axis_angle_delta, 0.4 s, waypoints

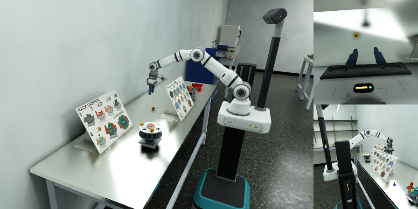R 32 -708 175, -1 -10 -100, 100 4 -1, 49. Base. Camera 1668 6 763, -86 -35 -36, -39 92 4

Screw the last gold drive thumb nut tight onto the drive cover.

position: -5.0 -0.5 -6.8; rotation: 0.27 0.06 0.96 20.0
base: 0.0 0.0 0.0
